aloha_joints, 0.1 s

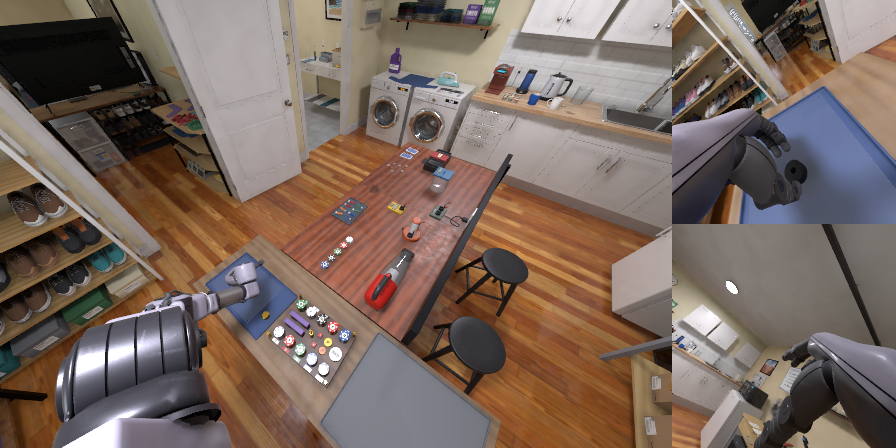R joints -52 32 129 -120 -32 141, 317 -250 429, 88 0 -47, 47 0 88, 96, tips 15 -12 123, 26 105 124, 5 106 125, -16 106 122, -40 102 103. L joints -24 38 57 8 -54 123, 86 707 49, 0 0 -100, 50 -87 0, 43, tips 15 -18 124, 23 -75 126, 5 -76 125, -11 -40 66, -27 -38 60. Torso joints 787. Base. Head 59 48. Camera 200 68 998, 34 57 -75, 86 -51 0
[-0.421, 0.668, 0.995, 0.145, -0.948, 2.152, 0.44, 0.015, -0.018, 0.124, 0.023, -0.075, 0.126, 0.005, -0.076, 0.125, -0.011, -0.040, 0.066, -0.027, -0.038, 0.060, -0.906, 0.552, 2.252, -2.099, -0.560, 2.467, 1.00, 0.015, -0.012, 0.123, 0.026, 0.105, 0.124, 0.005, 0.106, 0.125, -0.016, 0.106, 0.122, -0.040, 0.102, 0.103, 0.787, 0.000, 0.000, 0.000, 1.034, 0.841]

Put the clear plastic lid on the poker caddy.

[-0.394, 0.651, 0.952, 0.128, -0.926, 2.143, 0.44, 0.015, -0.018, 0.124, 0.023, -0.076, 0.126, 0.005, -0.076, 0.125, -0.011, -0.040, 0.066, -0.027, -0.038, 0.059, -0.906, 0.552, 2.252, -2.099, -0.560, 2.467, 1.00, 0.015, -0.012, 0.123, 0.026, 0.105, 0.124, 0.005, 0.106, 0.125, -0.016, 0.106, 0.122, -0.040, 0.102, 0.103, 0.787, 0.000, 0.000, 0.000, 1.031, 0.841]
